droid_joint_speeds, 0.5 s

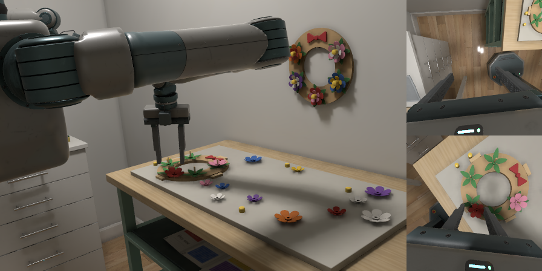R joints 92 19 -101 120 -98 74 -121, 468 18 73, 5 12 -99, 69 -73 -6, 59. L joints 17 113 -5 129 115 -86 34, 353 475 274, 0 0 -100, 0 -100 0, 128. Torso joints 685. Base. Camera -174 -881 401, 64 73 -23, 74 -67 -9

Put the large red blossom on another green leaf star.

[-0.02, 0.15, -0.01, 0.06, -0.02, -0.16, -0.72, 0.54, 0.00, 0.00, -0.01, 0.00, -0.01, 0.00, 0.00, 0.00, 0.002, 0.000, 0.000, 0.000]
